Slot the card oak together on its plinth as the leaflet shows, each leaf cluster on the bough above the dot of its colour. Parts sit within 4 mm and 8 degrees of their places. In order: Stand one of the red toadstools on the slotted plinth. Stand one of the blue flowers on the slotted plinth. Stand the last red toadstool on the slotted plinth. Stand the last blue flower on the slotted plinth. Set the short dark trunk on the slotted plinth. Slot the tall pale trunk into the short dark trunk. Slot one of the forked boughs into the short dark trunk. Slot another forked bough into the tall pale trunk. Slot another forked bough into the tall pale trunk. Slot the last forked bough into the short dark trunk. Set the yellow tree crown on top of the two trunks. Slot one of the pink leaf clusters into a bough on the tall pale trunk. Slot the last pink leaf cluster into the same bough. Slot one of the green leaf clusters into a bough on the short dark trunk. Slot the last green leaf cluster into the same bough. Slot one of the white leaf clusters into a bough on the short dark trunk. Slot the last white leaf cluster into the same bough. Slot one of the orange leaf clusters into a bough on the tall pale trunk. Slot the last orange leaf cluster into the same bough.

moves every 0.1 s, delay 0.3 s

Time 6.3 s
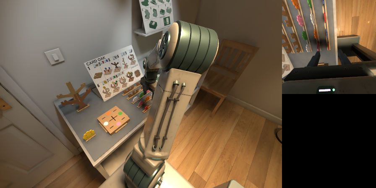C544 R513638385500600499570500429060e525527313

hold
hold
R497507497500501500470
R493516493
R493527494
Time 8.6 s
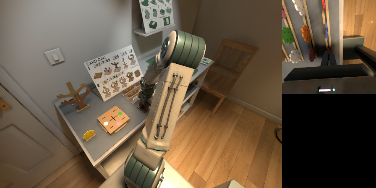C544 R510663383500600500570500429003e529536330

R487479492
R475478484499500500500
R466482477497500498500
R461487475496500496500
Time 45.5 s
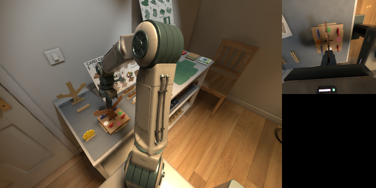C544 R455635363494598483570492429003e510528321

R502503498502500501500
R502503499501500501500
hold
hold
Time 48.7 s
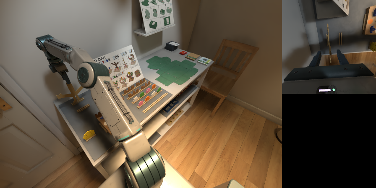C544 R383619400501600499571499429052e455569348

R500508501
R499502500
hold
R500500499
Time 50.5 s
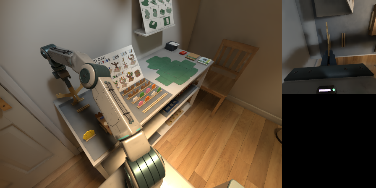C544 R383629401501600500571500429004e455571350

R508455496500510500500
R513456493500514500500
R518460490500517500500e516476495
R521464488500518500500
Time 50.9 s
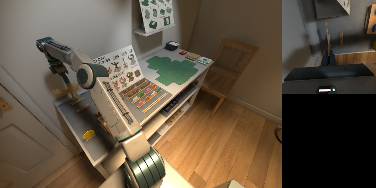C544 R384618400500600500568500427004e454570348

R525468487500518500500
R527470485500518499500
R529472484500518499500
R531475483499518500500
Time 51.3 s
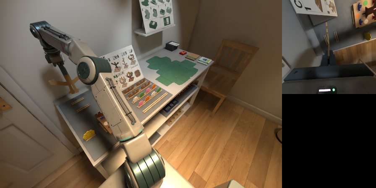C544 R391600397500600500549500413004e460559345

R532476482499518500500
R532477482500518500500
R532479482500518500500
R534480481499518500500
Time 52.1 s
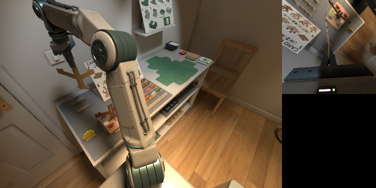C544 R417579382500600500496500400004e485533327

R536488480500518500500
R536491480500518500500
R537496480499518500500
R537502480499518500500
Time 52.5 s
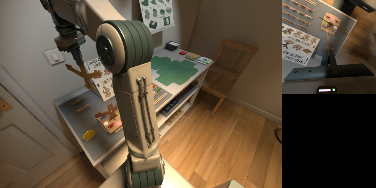C544 R433571374501600501469501405004e494525311

R534512481500517500500
R529522483500516499500
R520529489500513499500
R511530495500508500500
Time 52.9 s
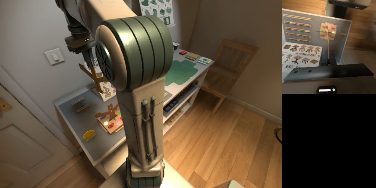C544 R449570365500600500444500417004e499520293

R505525498
R502519499500501500500
R500511500
hold
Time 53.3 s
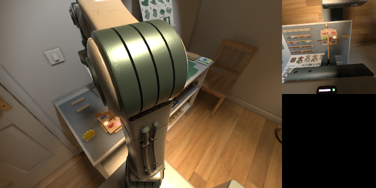C544 R458581360500600500430500429004e500519282

hold
R500500500
hold
R499500501
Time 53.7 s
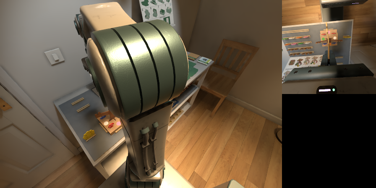C544 R458587360500600500429500430004e500519282

R496502504499500500500
R494504507
R496506505
R499509501
R500513499
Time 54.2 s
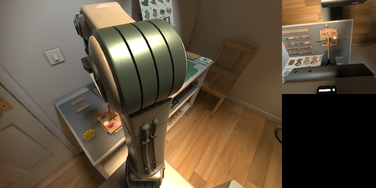C544 R457587361500600500429500430004e500519284

R500519500
R500524501
R501526500
R501523500
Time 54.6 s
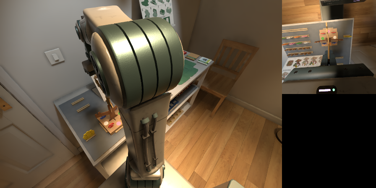C544 R456592362500600500429500430004e500519286

R500519500
R500513500
R500508500
R500504500
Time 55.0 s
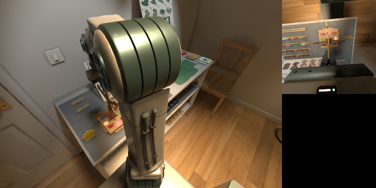C544 R457603362500600500429500429004e500520289

hold
hold
hold
hold
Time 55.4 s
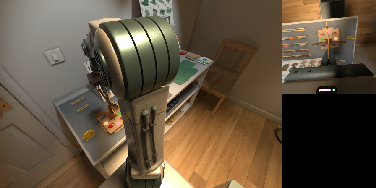C544 R457606362500600500429500429004e499520290

R500501500
R501502500
R501503500
R500503500
R500504500
R500505500
R500506500
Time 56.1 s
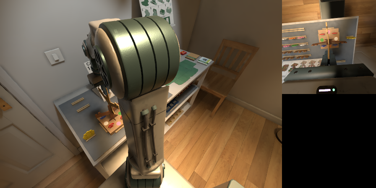C544 R457607362500600500429500429004e499520290

R500506500
R500506500
R500505500
R500505500
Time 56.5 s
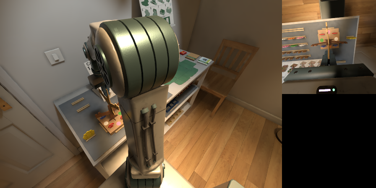C544 R457609362500600500429500429004e499520291

R500505500
R500506500
R500506500
R500505500
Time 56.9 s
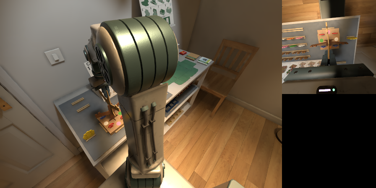C544 R457611362500600499429500429004e499520292

R500505500
R500506500
R500506500
R500505500
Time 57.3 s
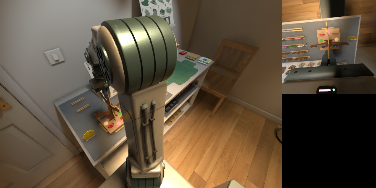C544 R457614362500600500429500429004e499520293

R500505500
R500506500
R500506500
R500505500
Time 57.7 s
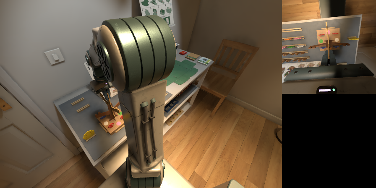C544 R457616362500600500429500429004e499520295

R500505499
R500506499
R499506500
R499505500
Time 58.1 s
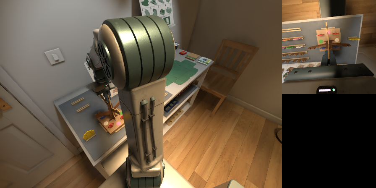C544 R457619362500600500429500429004e499520296

hold
hold
hold
R501500500
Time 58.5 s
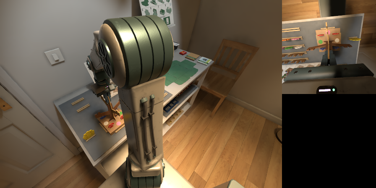C544 R456621362500600500429500429004e499521297

R501501501
R500502501
R500502500
R500501500500501499500
hold
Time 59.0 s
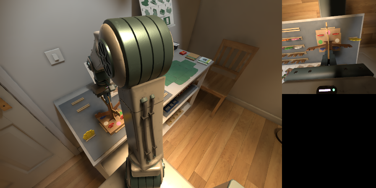C544 R457622362500600500429500429004e499521297

R500500500501500499500
hold
hold
hold
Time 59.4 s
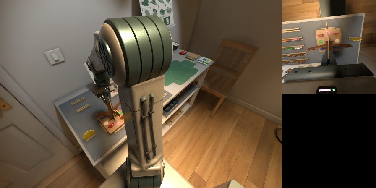C544 R456622362501600500429500430004e499521298

R501500501501500499500
hold
R501501500
R501501501501500499500
R501503500
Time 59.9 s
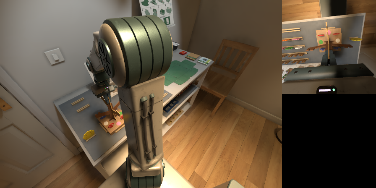C544 R456622362502600501429502430004e499521298

R500504500500500500500
R500506500
R500508500499500500500
R500500501500500500500
hold
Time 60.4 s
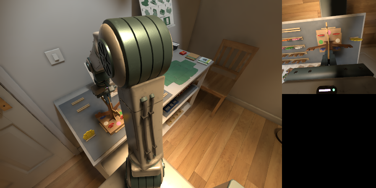C544 R456622362502600501429502430004e499521298

R500500500500500500500
hold
hold
hold
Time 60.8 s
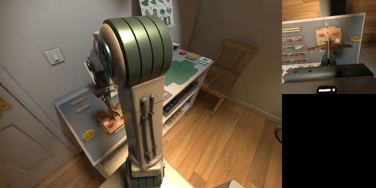C544 R457622362501600501429501430004e499521298

R500500500499500500500
hold
R500499500499500501500
hold
R501500500
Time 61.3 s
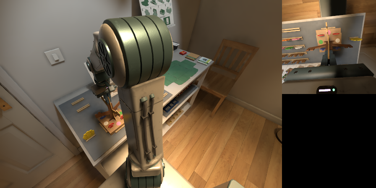C544 R456622362501600500429501430004e499521298

hold
R500501500
hold
R500501500500500499500
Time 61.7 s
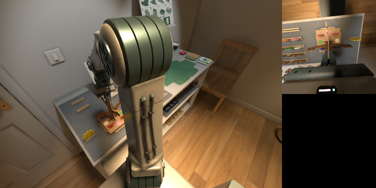C544 R457622362500600499429500430004e499521298

hold
R501501500501500499500
hold
hold
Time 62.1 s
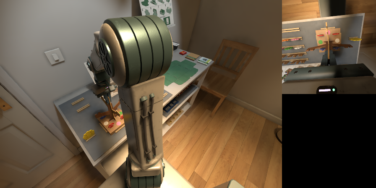C544 R456622362501600500429500430004e499521298

hold
R501501501501500499500
R500503501500500499500
R500504500
R500505500499500500500
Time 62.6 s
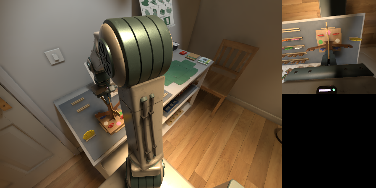C544 R457622362501600500429501430004e499521298

R501505500
R501505500
R500504499
R500503499
